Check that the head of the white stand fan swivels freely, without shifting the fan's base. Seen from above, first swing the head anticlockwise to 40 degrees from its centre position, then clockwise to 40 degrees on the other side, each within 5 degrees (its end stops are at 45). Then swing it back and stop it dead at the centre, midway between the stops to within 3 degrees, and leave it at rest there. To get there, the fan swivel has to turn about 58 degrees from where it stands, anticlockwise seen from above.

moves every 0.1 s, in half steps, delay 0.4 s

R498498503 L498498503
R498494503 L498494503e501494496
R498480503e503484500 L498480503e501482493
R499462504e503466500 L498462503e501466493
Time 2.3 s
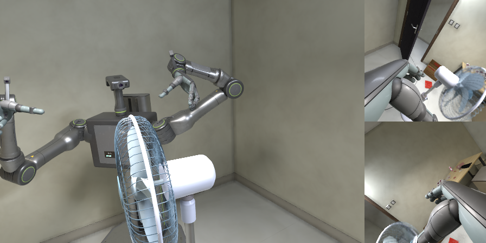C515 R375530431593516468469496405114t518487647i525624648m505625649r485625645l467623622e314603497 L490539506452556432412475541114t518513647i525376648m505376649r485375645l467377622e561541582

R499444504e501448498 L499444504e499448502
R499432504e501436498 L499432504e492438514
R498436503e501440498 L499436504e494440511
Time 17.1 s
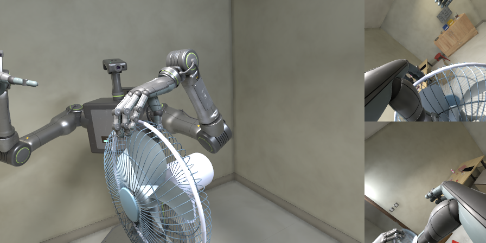C515 R375508431593516468469496405114t518487647i525624648m505625649r485625645l467623622e314581497 L470542405489593464574532560089t518496648i525395649m505383649r485396645l467394630e524570474

L537498476500454500500
L535498482500458500500m499506501
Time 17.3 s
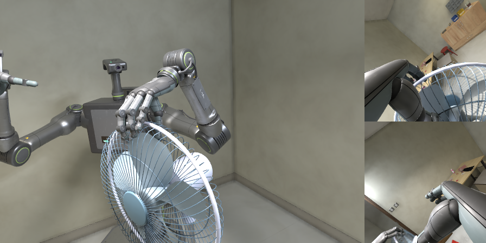C515 R375508431593516468469496405114t518487647i525624648m505625649r485625645l467623622e314581497 L472542401494593463565532569089t518496648i525395649m505383649r485396645l467394630e523570473

L531496487498464499500
L525496492498472499500
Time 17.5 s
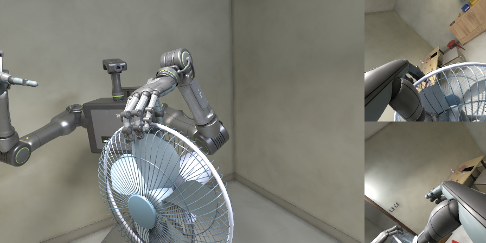C515 R375508431593516468469496405114t518487647i525624648m505625649r485625645l467623622e314581497 L475542398499593462556532576089t518496648i525395649m505383649r485396645l467394630e521570472

L517496495498480499500
L510498500
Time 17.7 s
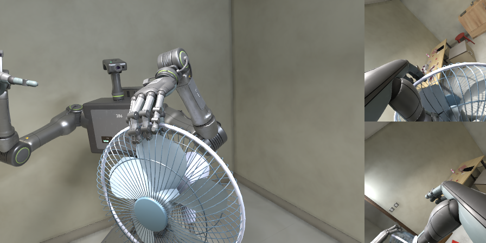C515 R375508431593516468469496405114t518487647i525624648m505625649r485625645l467623622e314581497 L478542396504593462545532583089t518496648i525395649m505383649r485396645l467394630e519571471

hold
hold
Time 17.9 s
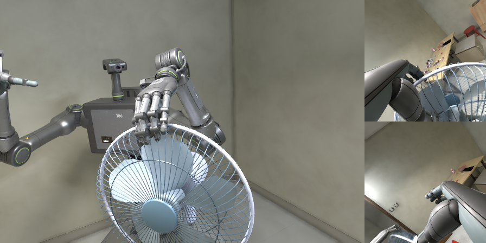C515 R375508431593516468469496405114t518487647i525624648m505625649r485625645l467623622e314581497 L482542394508593463535532588089t518496648i525395649m505383649r485396645l467394630e517571470

hold
L495498506500502500500
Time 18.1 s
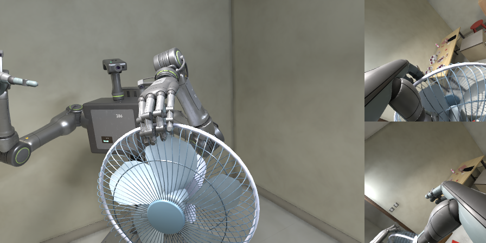C515 R375508431593516468469496405114t518487647i525624648m505625649r485625645l467623622e314581497 L483542393511593464529532590089t518496648i525395649m505383649r485396645l467394630e516571469

L491498508500508500500
L482498513500518500500
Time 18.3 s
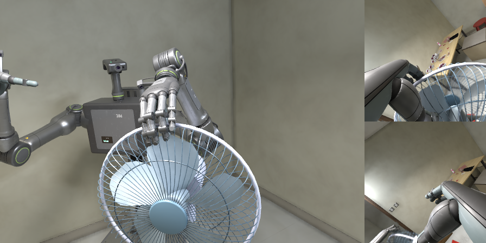C515 R375508431593516468469496405114t518487647i525624648m505625649r485625645l467623622e314581497 L484542393511592464528532591089t518495648i525395649m505383649r485396645l467394630e516571469

L474498520500526500500
L464498525500536500500t502492501i501509501
L459498529500542500500t501497501i501508501m499499500
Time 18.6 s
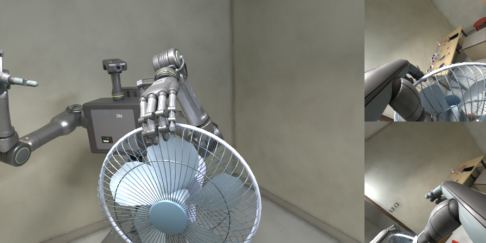C515 R375508431593516468469496405114t518487647i525624648m505625649r485625645l467623622e314581497 L484542393511593464528532591089t518495648i524395649m505383649r485396645l467394630e516571469

R498498503 L458498533500546500500
L461500536500546500500
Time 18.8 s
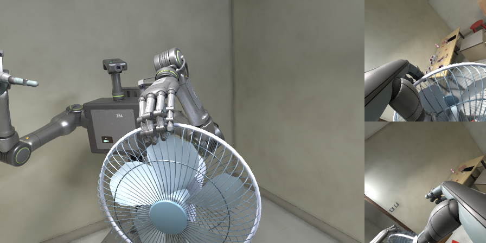C515 R376508431593516469469496405114t518487647i525624648m505625649r485625645l467623622e314581497 L483542394510592463532532589085t518494648i524395649m505388650r485396645l467394630e517571470

L464500538500546500500
L466500539500546500500
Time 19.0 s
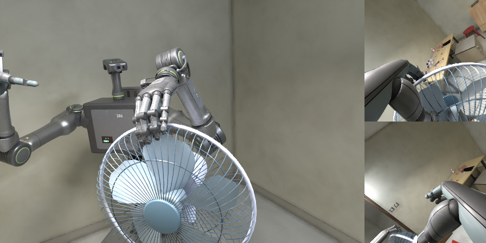C515 R376508431593516468469496405114t518487647i525624648m505625649r485625645l467623622e314581497 L480542395506592462541532585084t518493648i524395649m505388650r485396645l467394630e518571470

R498498503 L469500542502546501500
L471500543502546501500
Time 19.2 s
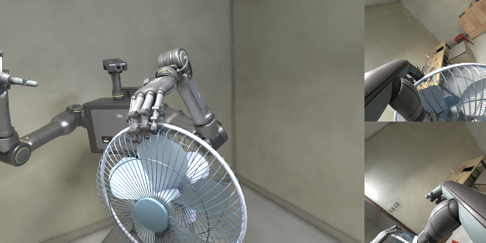C515 R375508431593516468469496405114t518487647i525624648m505625649r485625645l467623622e313581497 L476542398501592462552532579085t517494648i524395649m504387650r485396645l467394630e520570471

L474500546502546501500
L477500545500546500500
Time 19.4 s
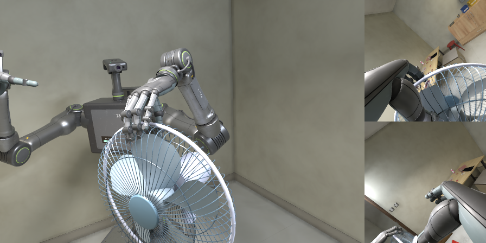C515 R375508431593516468469496405114t518487647i525624648m505625649r485625645l467623622e314581497 L473542400497592461562532572085t517495648i524395649m504387650r485396645l467394630e522570472

L480500548500546500500
L483500548500546500500
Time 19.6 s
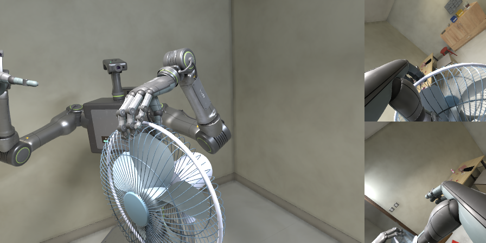C515 R375508431593516468469496405114t518487647i525624648m505625649r485625645l467623622e314581497 L471542404492592462571532563085t517495648i524395649m504387650r485396645l467394630e523570473

L486500550502548501500
L489500550502548501500
